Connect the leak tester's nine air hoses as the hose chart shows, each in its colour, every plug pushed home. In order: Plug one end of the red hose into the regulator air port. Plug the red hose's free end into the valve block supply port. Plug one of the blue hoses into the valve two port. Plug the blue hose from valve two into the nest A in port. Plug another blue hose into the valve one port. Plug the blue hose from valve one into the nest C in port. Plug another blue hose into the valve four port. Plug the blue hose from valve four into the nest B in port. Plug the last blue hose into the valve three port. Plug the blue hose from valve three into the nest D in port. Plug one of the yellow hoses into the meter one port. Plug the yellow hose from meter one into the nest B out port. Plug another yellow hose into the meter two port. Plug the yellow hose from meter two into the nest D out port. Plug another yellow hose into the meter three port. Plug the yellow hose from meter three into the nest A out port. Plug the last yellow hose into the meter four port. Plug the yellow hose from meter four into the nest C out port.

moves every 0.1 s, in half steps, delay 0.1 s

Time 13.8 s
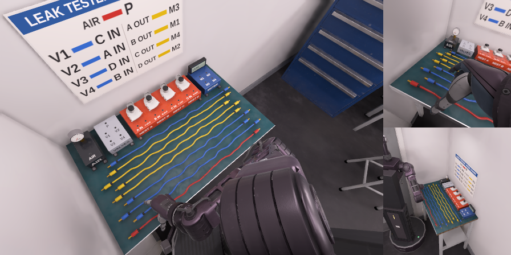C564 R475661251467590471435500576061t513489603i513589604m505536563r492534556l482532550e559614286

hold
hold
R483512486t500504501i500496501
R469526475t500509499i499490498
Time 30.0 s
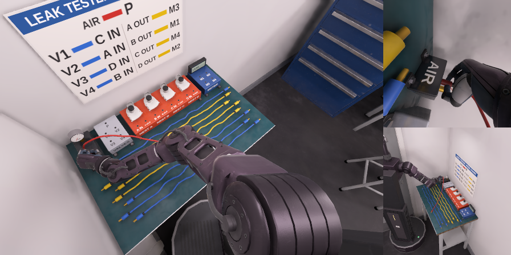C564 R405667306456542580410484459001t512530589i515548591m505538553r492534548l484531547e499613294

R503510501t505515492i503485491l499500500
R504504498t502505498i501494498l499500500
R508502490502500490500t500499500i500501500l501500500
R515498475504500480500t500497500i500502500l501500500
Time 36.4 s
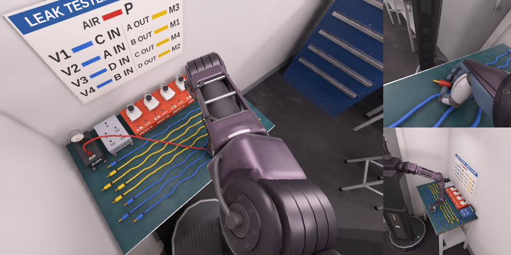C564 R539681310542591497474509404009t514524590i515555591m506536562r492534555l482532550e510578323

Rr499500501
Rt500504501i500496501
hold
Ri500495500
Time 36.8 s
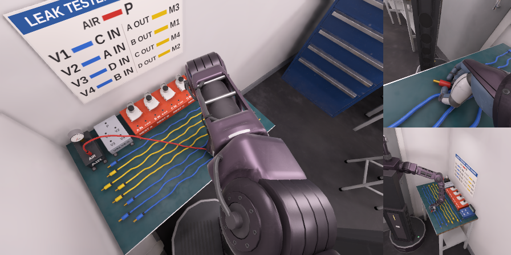C564 R539681310542591497474509404009t514524590i515555591m506536562r491534555l482532550e510577323

Rt500504500i500495500
Ri500495500
Rt500498500i501495500
Rt501504498i501495498r501500500
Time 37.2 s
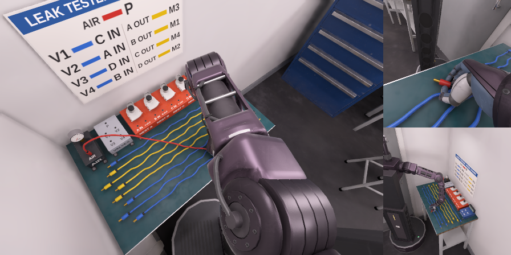C564 R539681311542591497474509404004t514526591i515549592m506536562r491534556l482532550e510577323

Rt502514493i503488492m500500498r500500498l500500498
Rt503522488i504482486m500500497l501500498
Rt503524486i505481485r500500497
Rm500500497l501500498
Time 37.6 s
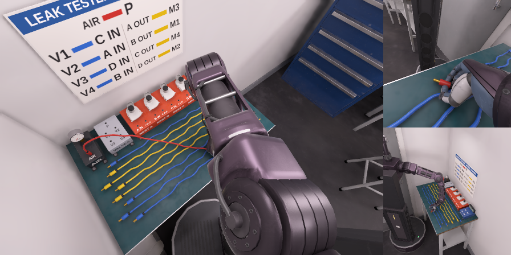C564 R540681311542591497474509404002t515527590i516546591m506536560r491534554l482533549e510578323

Rr500500498
Ri504481486m500500497r500500498l500500498
Rr500500498l500500498
hold
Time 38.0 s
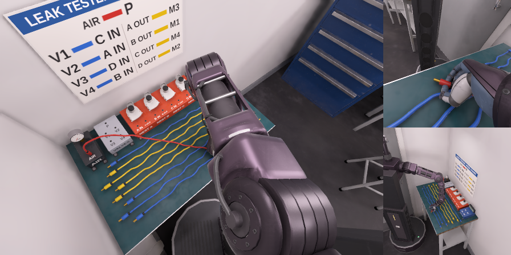C564 R540681311542591497474509404001t515527590i516546590m506536557r492534552l483533547e510578323

Rt503523485m500500498r500500498l500501498
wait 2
Ri504480485m500501498r500501498l500501499
Rl502498502
hold
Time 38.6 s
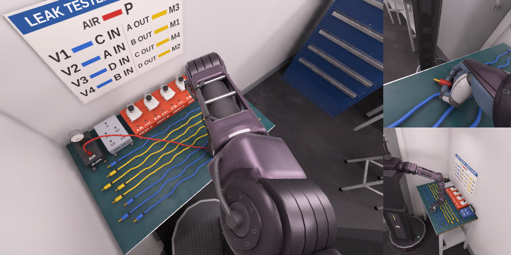C564 R540681311542591497474509404001t515528590i516546591m506537554r492534549l482534544e510578323

hold
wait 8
R496472495
R489442496502502504500
R470420501506510513500
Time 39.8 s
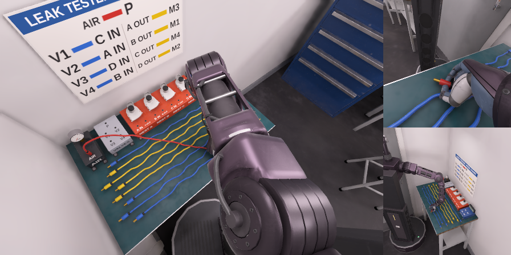C564 R539680311542591497474509404001t514528590i516546591m506537553r492534548l483531546e511575323

R451414503510516522500
R438414504512518527500
R434418504515520528500e550402499
R431424503515522528500
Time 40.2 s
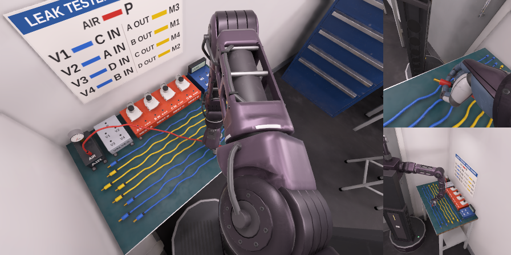C564 R530663312529596500464511408001t514528590i516546591m506537553r492534548l483531546e522553327

R431428503513520529500
R429430504514520531500
R430430506516522530500
R429430504516522530500
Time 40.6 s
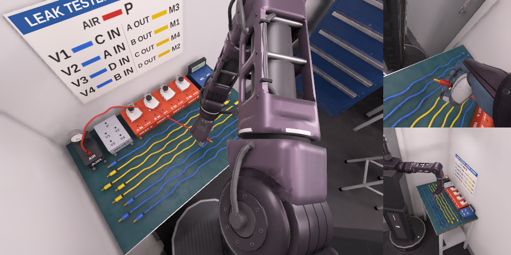C564 R515647313509599509448512416001t514528590i516546591m506537553r492534548l483531546e532536325

R427430503515520528500
R422432503517520527500
R418434504519520527500
R417434505519522527500
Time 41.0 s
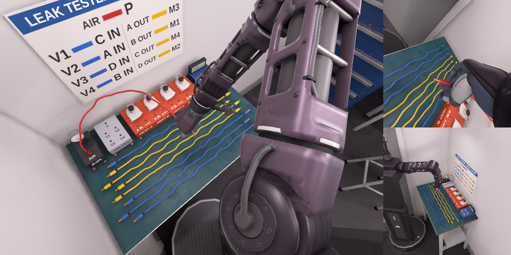C564 R499632315491597521433510426001t514528590i516546591m506537553r492534548l483531546e543527320

R414434504521522526500
R411434503522520523500
R409436504521520521500
R405440504523520520500
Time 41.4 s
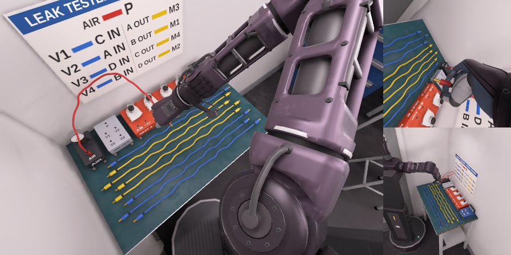C564 R481618317479590537421507439001t514528590i516546591m506537553r492534548l483531546e550526317

R403442505523520520500e469522519
R401450506524520518500e450528525
R398462507524520518500
R397494510523520516500
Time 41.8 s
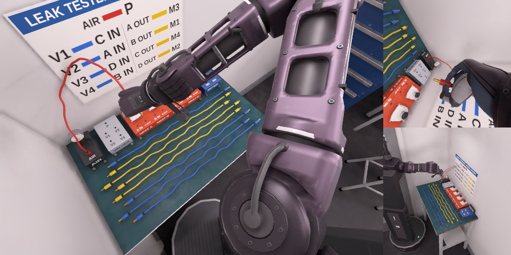C564 R460606319474580555412504452001t514528590i516546591m506537553r492534548l483531546e544530321

R398528512522518514500
R408560511518514510500
R422582512514510507500
R432592511511508506500
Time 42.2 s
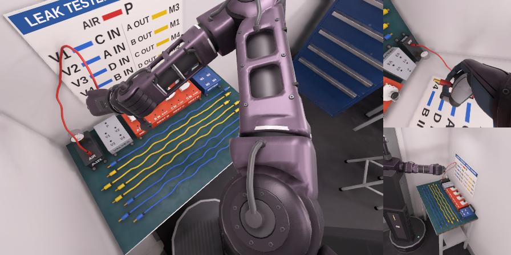C564 R440609323476569569406502465001t514528590i516546591m506537553r492534548l483531546e525545327

R439596510511508504500
R440598512511508504500
R441600516511506504500
R443600519511506504500
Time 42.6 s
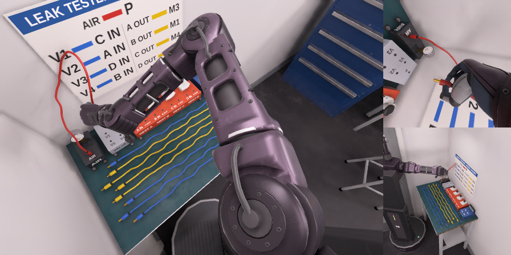C564 R425631327478562576404501472001t514528590i516546591m506537553r492534548l483531546e504565324

R447598524511504504500
R457598535512502503500
R468592545512502503500
R481576544512500501500
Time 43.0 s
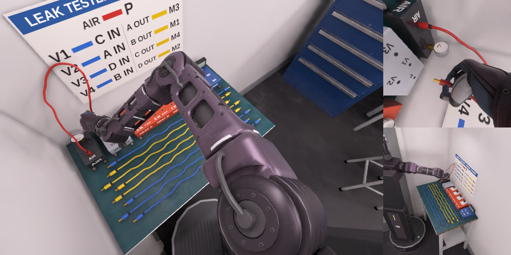C564 R415648333479556580403500475001t514528590i516546591m506537553r492534548l483531546e495577318

R492556535509498500500
R498532519
R502514505503498501500
R502502499
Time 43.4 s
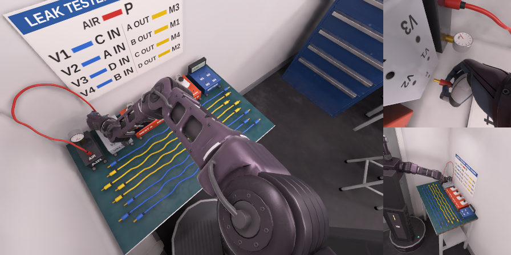C564 R412660341479551584403500476001t514528590i516546591m506537553r492534548l483531546e490588311

hold
hold
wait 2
R503500497
hold
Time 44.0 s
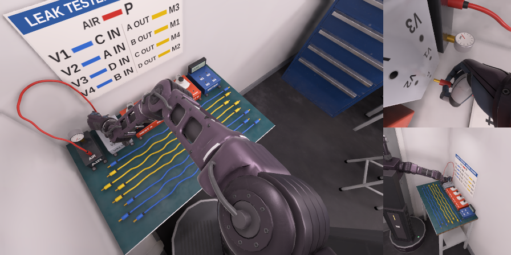C564 R412660341478550584403500475001t514528590i516546591m506537553r492534548l483531546e490588311

R504498498
hold
hold
hold
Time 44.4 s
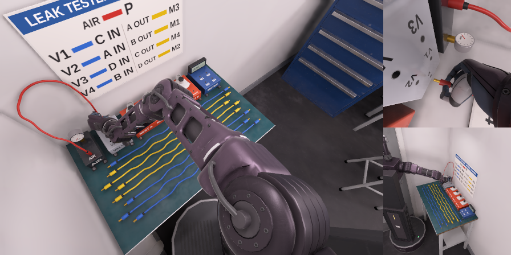C564 R412660341478550584403500475001t514528590i516546591m506537553r492534548l483531546e490588311

R500502496503500507500
R500504496507500515500e495514489
R501506493507500516500
R499504494506500517500
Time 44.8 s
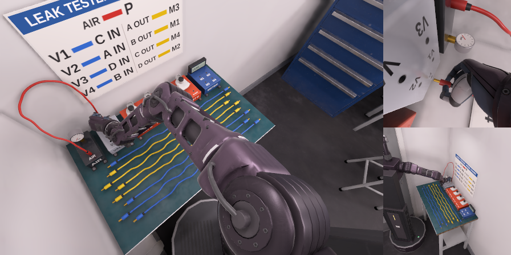C564 R412661341475546585403494475001t514528590i516546591m506537553r492534548l483531546e490590310

R502504495505500511500
R501502497
R502506499
R501512497
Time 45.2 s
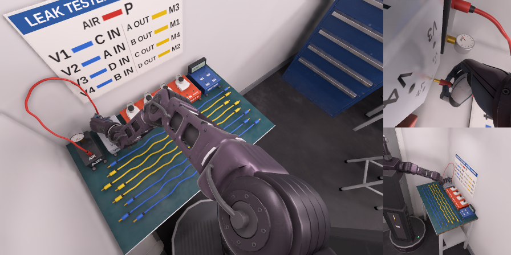C564 R412662340472542586404489475001t514528590i516546591m506537553r492534548l483531546e490593308

R501510497
R501506497
hold
hold
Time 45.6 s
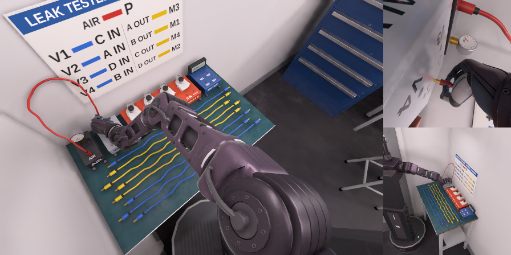C564 R412664340472542586404489475001t513528590i516547591m506537553r492534548l483531546e489594307

R504508498496500511500
R506516499493500519500
R506524499493500519500
R504524500495500513500
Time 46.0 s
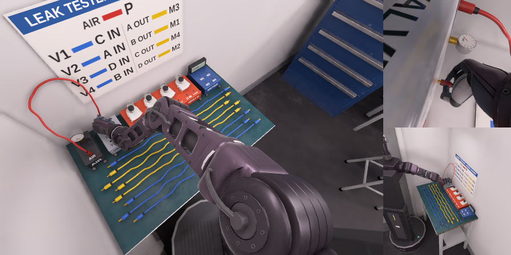C564 R412665340469542585405479475001t513529590i516547591m506537553r492534548l483531546e489597305

R504524498497500508500
R504524498
R504520498498500501500
hold
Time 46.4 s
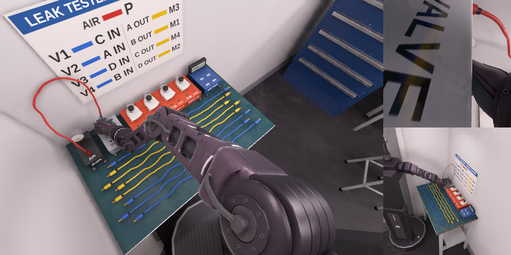C564 R412667340466541585407473476000t510530589i516547591m506537553r492534548l483531546e489601301

hold
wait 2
R504508498t506506498i502489493m500499507r500499506l499501504
R504504498501498497500t505492503i498510500r500499507
R506502493502498490500t507491503i498512500r499500507
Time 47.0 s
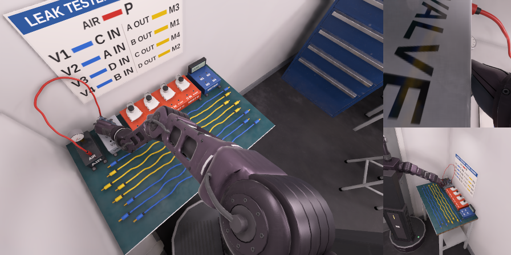C564 R412667340466542584407473476000t511529589i516548591m506536556r492534551l483532548e489601302

R509500485504500480500t506491502i498512500m499500505r499500505
R509492476505500473500t503495500i499505500r499501504
R513488466506500469500i500498501r500500501
R523474450505500473500t500500499r500500499
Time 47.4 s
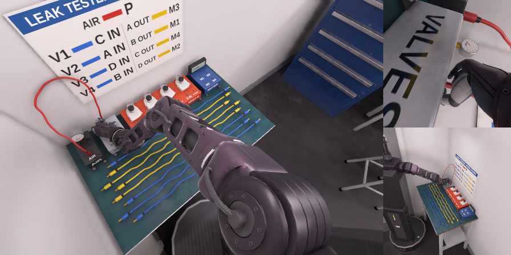C564 R414667337473544585404488475015t517521591i514560591m505536562r491534557l482532550e490597306

R533462437501500482500t498502499
R538458430490502493500t498503500i500498500
R536458431478506501500e514462526
R531466438472510506500
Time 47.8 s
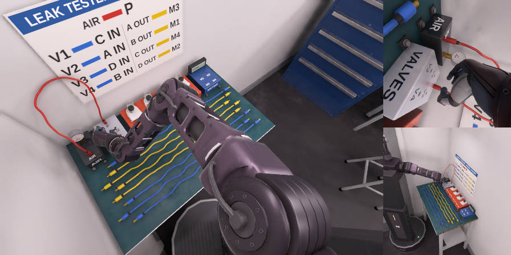C564 R421660324478550584403497476011t515522590i514556592m505536563r491533556l482532550e494589313

R524476447468512508500
R521482455467512509500
R518484459467512509500
R517484461467512509500
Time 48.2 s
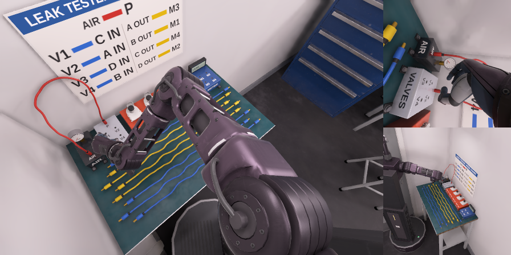C564 R427655311481569570402486487010t515523591i514556592m505536563r491533556l482532550e497583317

R517486461465512510500
R516486464467512509500
R515488465467512509500
R515488465467512509500
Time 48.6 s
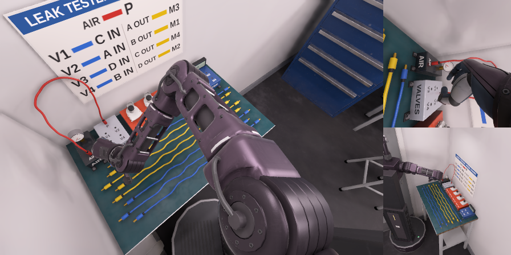C564 R430653303482583552402478501010t515523591i514556592m505536563r491533556l482532550e499580319

R515490465467512509500
R515490467467512509500
R515492467467512509500
R515492467467510509500
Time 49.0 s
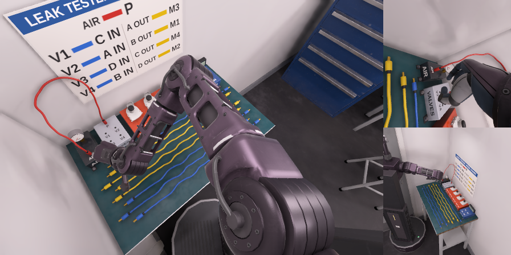C564 R433651296480592532405474515010t515523591i514556592m505536563r491533556l482532550e502578320

R515492467467510509500
R515490467467512509500
R515492467466512507500
R515492467466510507500
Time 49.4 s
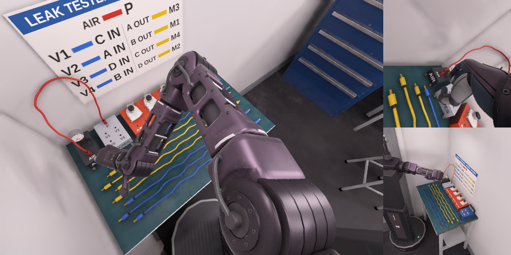C564 R436650289476596513408473528010t515523591i514556592m505536563r491533556l482532550e503577321

R515492467467510509500
R515492467467512509500
R515494467467512509500
R515494467467510509500
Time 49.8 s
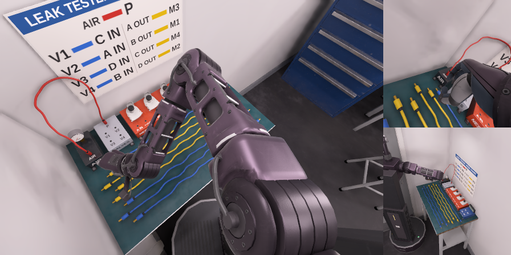C564 R439648282471595491412477542010t515523591i514556592m505536563r491533556l482532550e505576322

R514494469468510508500
R513496474475508507500
R509496481480506505500
R505498487488504503500
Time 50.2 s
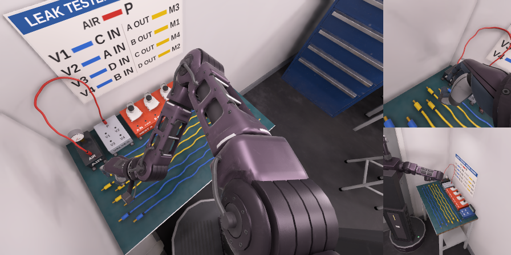C564 R442647275464589473417482553010t515523591i514556592m505536563r491533556l482532550e507576322

hold
hold
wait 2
B499500500
B491504499
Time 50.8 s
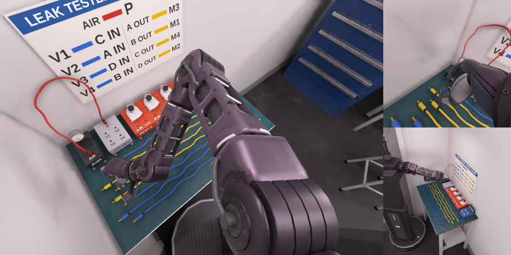C564 R442647274463588471417483554010t515523591i514556592m505536563r491533556l482532550e507576322

B478510498
B464516496
B456519495
B456519495
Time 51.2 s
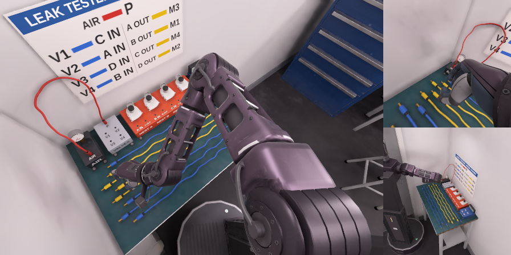C564 R453647272463589472418483554010t515523591i514556592m505536563r491533556l482532550e517576320

B463516496
B476511497
hold
hold
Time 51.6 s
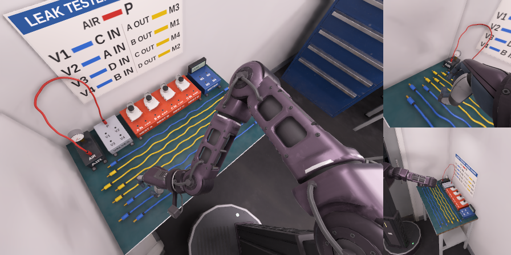C564 R470646268462588472419482555010t515523591i514556592m505536563r491533556l482532550e535576315

hold
hold
hold
hold
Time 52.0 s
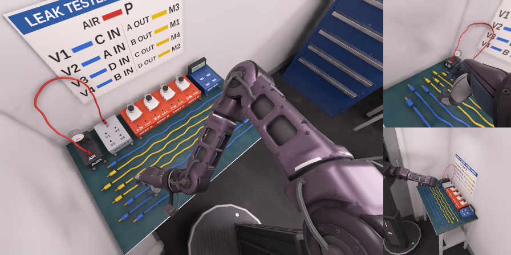C564 R468647268463588472418483555010t515523591i514556592m505536563r491533556l482532550e535576315

hold
hold
hold
hold
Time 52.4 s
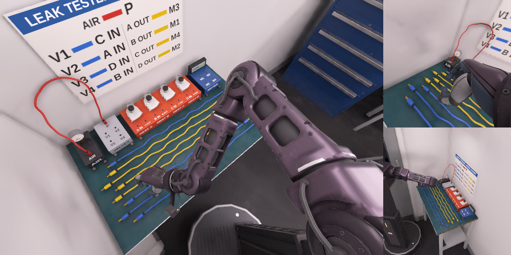C564 R468647268462588472418483555010t515523591i514556592m505536563r491533556l482532550e535576315

hold
R501506497e500506500
R499522498e500520500
R499538498e500536500
R499546498e500544500
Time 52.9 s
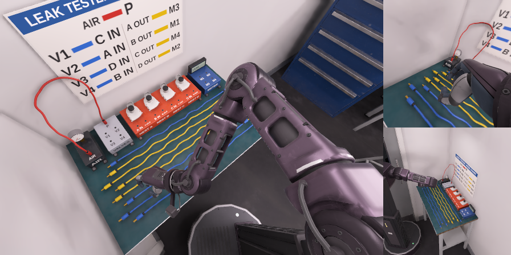C564 R469650268462588472418483555010t515523591i514556592m505536563r491533556l482532550e535580315

R501546497e500544500
R501538497e501538502
R499520498e502524504
hold
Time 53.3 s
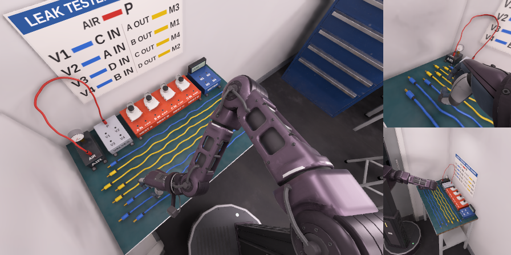C564 R469658268463588472418483555010t515523591i514556592m505536563r491533556l482532550e535587315

hold
R501500497
hold
hold
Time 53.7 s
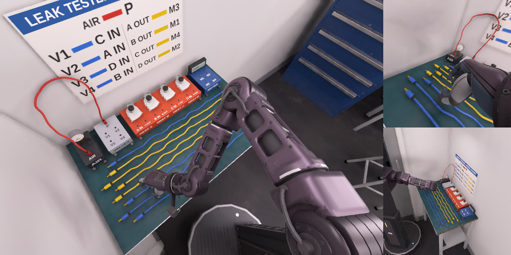C564 R469659268462588472418483555010t515523591i514556592m505536563r491533556l482532550e535589315

Rt504502500i500503501m500500501
Rt522513501i499518506m500502515r500499506l500500501
Rt536528495i501540505m498529540r499510531l499501514
Rt537542484i504555492m498573535r495548544l493522535
Rt519548473i506544486m499589508r494584523l484558529
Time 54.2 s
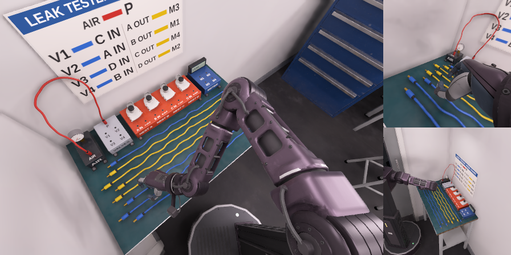C564 R469659268462588472418483555013t542539591i514583600m504546591r491534574l482532558e535589315

Rt499541474i507523487m501568485r495576500l485569507
Rt491525483i505508493m501523488l490545494
Rt494509494i504503498m501502498r500513490l498515492
Rt495498505i503496504m500477513r500496503l500501499
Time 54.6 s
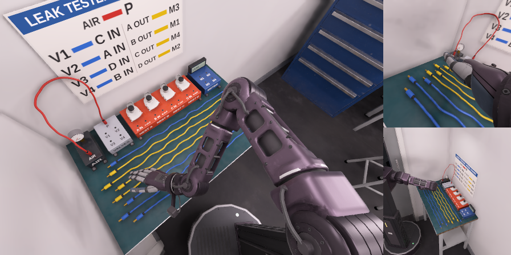C564 R469659268462588472418483555025t553584564i521616585m503625590r485615589l467596578e535589315

Rt492490512i502485513m500433508r503453515l502483509
Rt485485515i502479515m501414476r506419493l510447502
Rt481484511m501434454r506424460l514436476
Rt485489507r505459448l511454460
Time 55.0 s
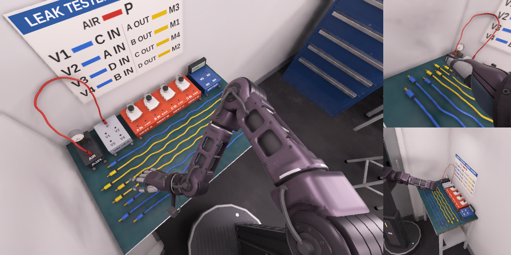C564 R469659268462588472418483555000t543577574i524605595m504561601r487573601l471578587e535589315

Rt492495501i500493503l506484466
Rt497498500m500500494l503499487
Rt499498500m500500495l501501496
R488496508501504497500t499498500l500500497
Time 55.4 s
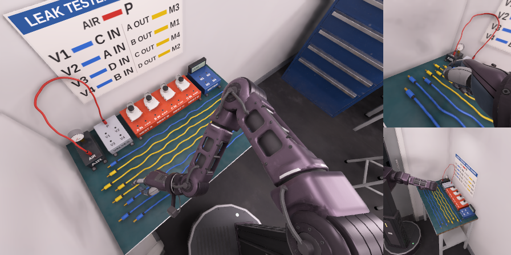C564 R469659268462588472418483555000t528567579i524593601m505533558r492532550l482531549e535589315

R468488521502510490500l500501498
R444484537506516484500l500500499
R425486548506522480500
R417494553507524477500
